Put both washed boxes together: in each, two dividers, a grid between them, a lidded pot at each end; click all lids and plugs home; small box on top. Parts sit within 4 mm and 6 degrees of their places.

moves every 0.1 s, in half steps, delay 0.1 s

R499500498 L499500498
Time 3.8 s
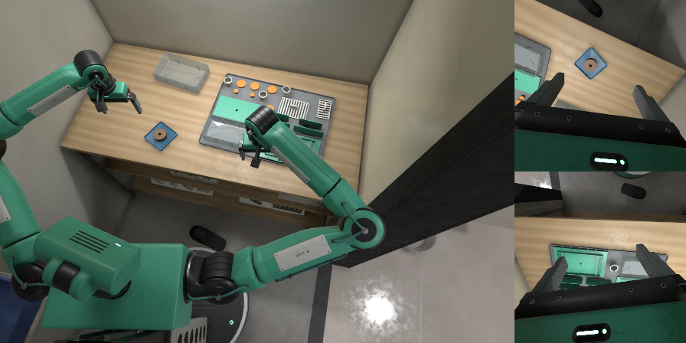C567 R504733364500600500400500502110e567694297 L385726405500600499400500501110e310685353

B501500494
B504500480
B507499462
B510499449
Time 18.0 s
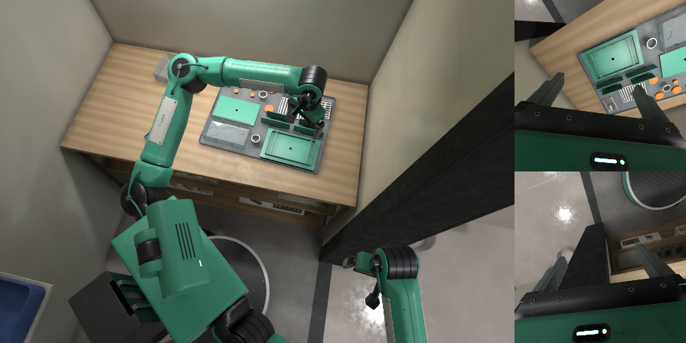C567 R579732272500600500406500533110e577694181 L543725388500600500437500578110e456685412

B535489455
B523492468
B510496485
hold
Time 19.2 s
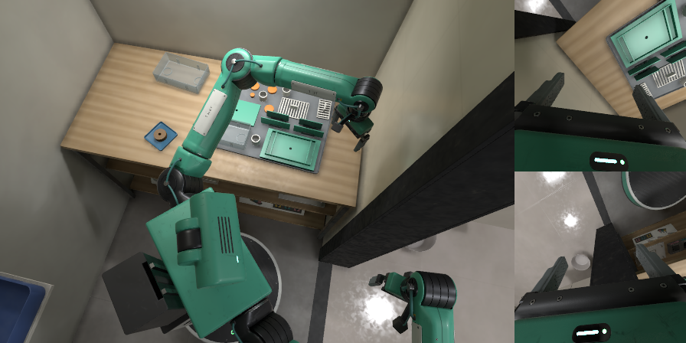C567 R594733260500600500411500545110e579694169 L573726380499600500448500585110e489685415

L480510519500478500460
L462518537500456500460
L449528550499442498460
L445536552499436498460
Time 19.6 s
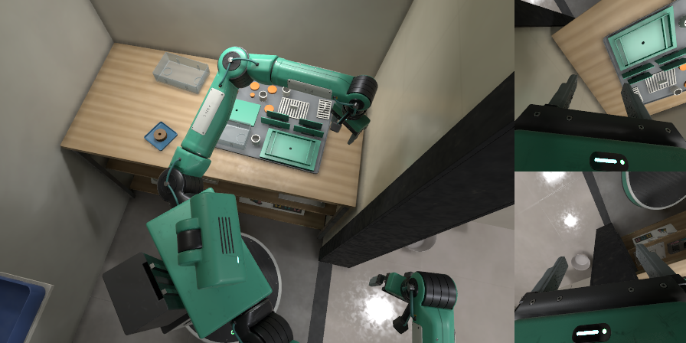C567 R594733260500600500411500545110e579694169 L570728384499600500435500576070e485686418

L445542552500436500460e437512531
L447546551500436500460e437508527
L447544551500436500500e439514526
L445544552500436500465
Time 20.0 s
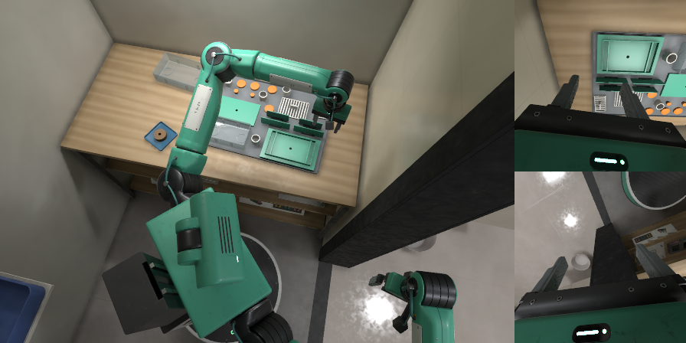C567 R594733260500600500411500545110e579694169 L557738396500600500405500531044e468689426

L446548553500434500500
L446548553500436500500
L446548553500436500500
L447548551500436500500e440520514
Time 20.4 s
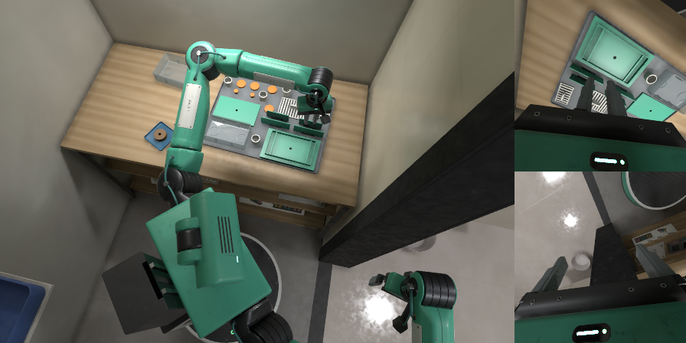C567 R594733260500600500411500545110e579694169 L546748408500600500401500483020e454695431

L445550552500434500500
L447550551500436500500
L445554552500436500500
L448552553500436500500
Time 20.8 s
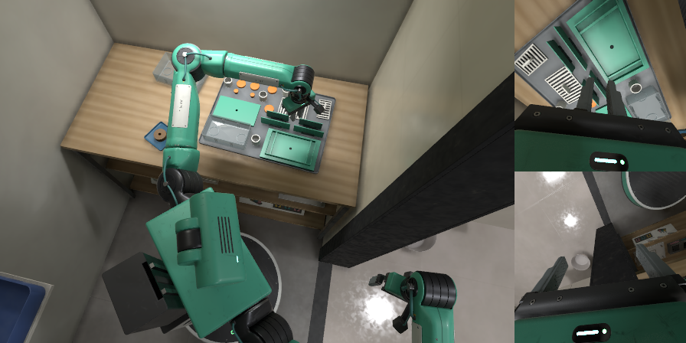C567 R594733260500600500411500545110e579694169 L535759419500600500421500438020e441701434

L448554553500436500500e448524503
L449556550500438500500
L458550541500448500500
L468544529500460500500
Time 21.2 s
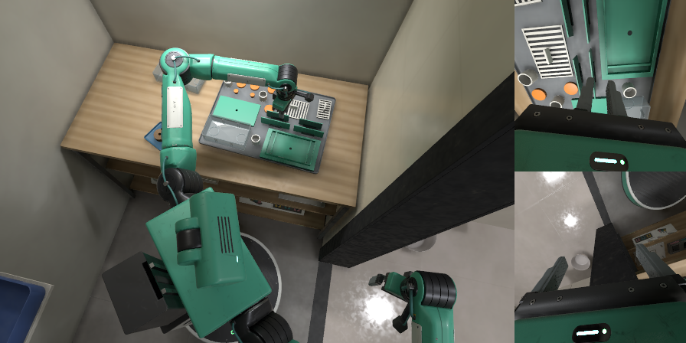C567 R594733260500600500411500545110e579694169 L524770431500600500458500409020e431707435

L483524515502480499500
L493508504
L497500499501500502500
hold
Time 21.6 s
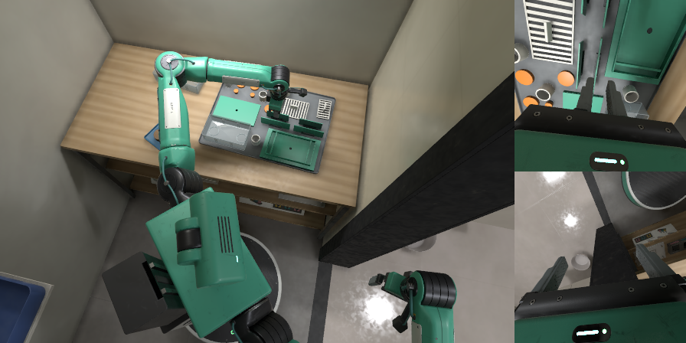C567 R594733260500600500411500545110e579694169 L521775434500600500470500405020e429708435

hold
L496520502
L496542504
L494562510
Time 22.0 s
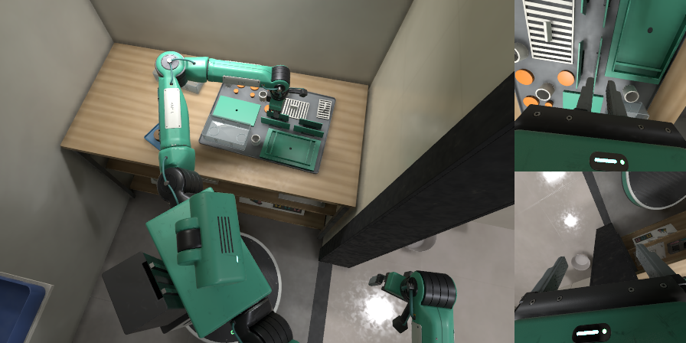C567 R594733260500600500411500545110e579694169 L521776434500600500470500405020e429709435

L494574510499498498500e504516503
L495576507
L497568504
L498554501
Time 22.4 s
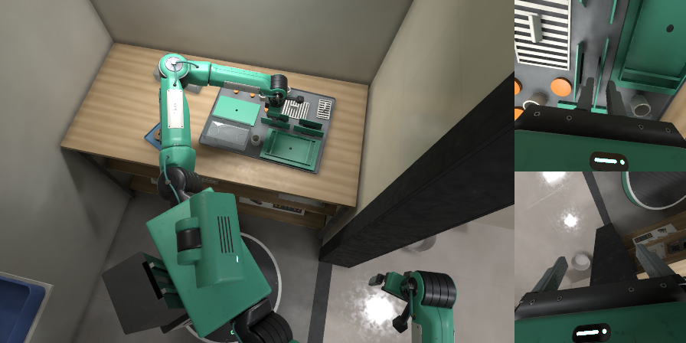C567 R594733260500600500411500545110e579694169 L520793436500600500471499404020e431714436

L498536501
L497520499
hold
L499502498
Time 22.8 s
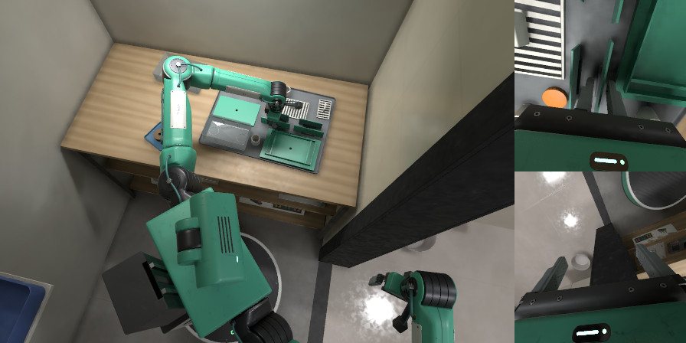C567 R594733260500600500411500545110e579694169 L520799436500600500471500404020e431715436

L500500500502500499480
hold
L497500499500500500500
hold
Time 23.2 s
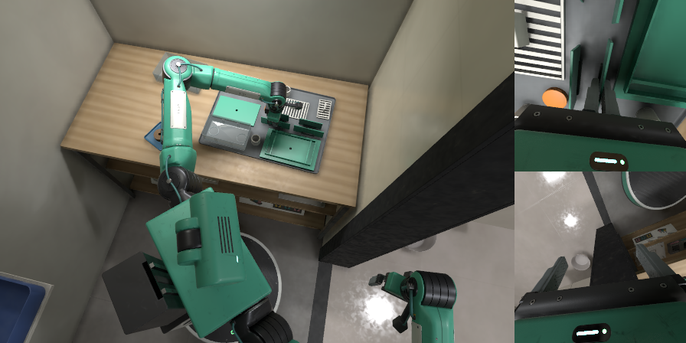C567 R594733260500600500411500545110e579694169 L520799436500600500471500404002e431715436

L499498498
L499486498
L499472498
L497458499
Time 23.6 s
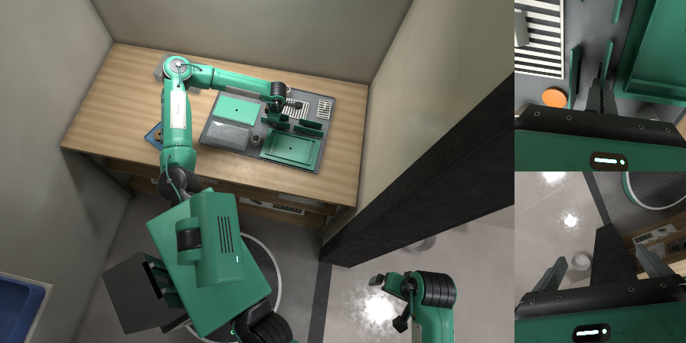C567 R594733260500600500411500545110e579694169 L520797436500600500471500404002e431715436

L499448498
L499450498e496482497
L499458498
L499478498
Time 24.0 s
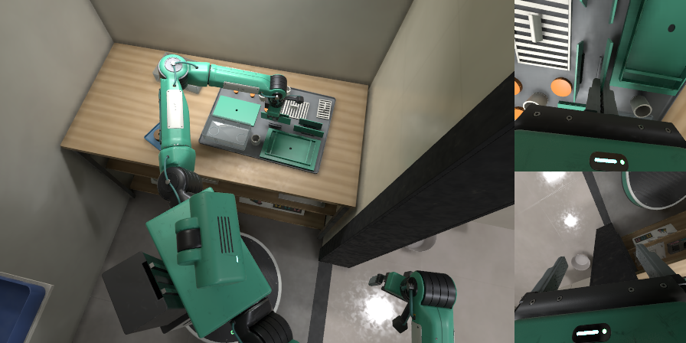C567 R594733260500600500411500545110e579694169 L520788436500600500471500404002e429712436

hold
L498500501
hold
L494498501500498500500
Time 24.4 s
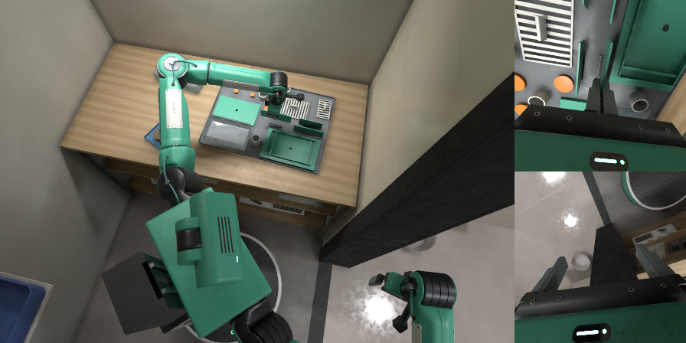C567 R594733260500600500411500545110e579694169 L520785436500600500471500404002e429711435

L477486512502492499500
L455474527502484499500
L429472542503476496500
L414478552504470498500
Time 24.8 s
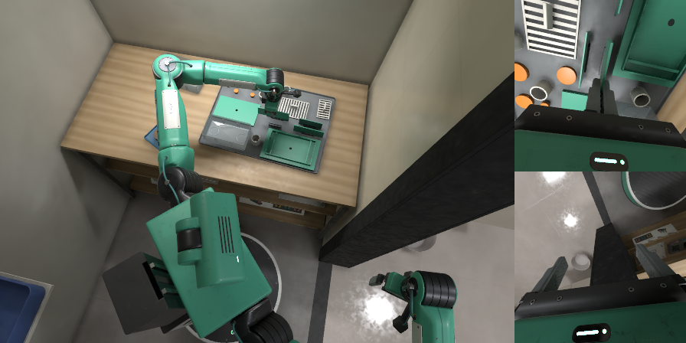C567 R594733260500600500411500545110e579694169 L513781440501600501479501402002e418714434

L407484555505468497500
L405490556506466499500
L405492556506466499500
L406492558504468500500
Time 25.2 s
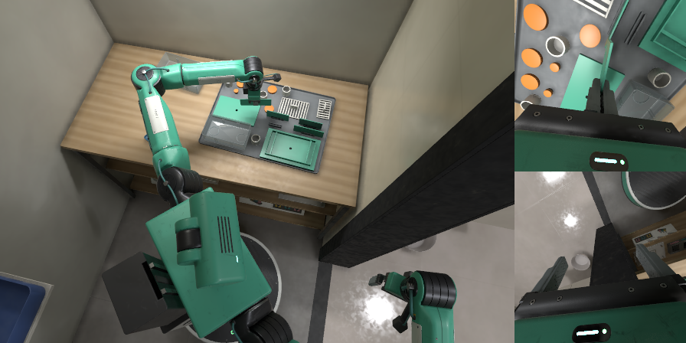C567 R594733260500600500411500545110e579694169 L496778451502600505500505400002e404720430

L402494560504466500500
L403494557506466499500
L405496556506466499500e449538465
L408496557507466501500e459536471
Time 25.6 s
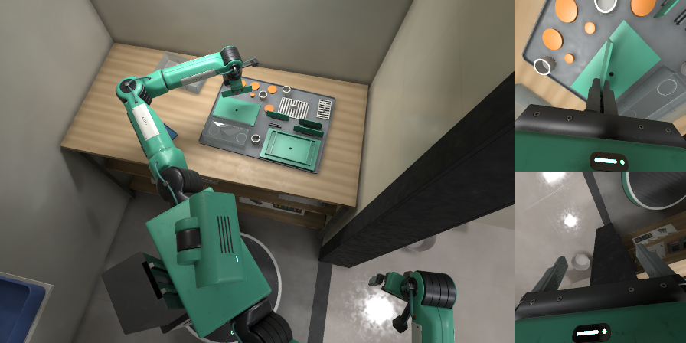C567 R594733260500600500411500545110e579694169 L476777464502600509525508404002e390727423

L406498558505466502500e464532473
L403498557505468502500e467524474
L403498557505468502500e472526476
L404498559507466501500
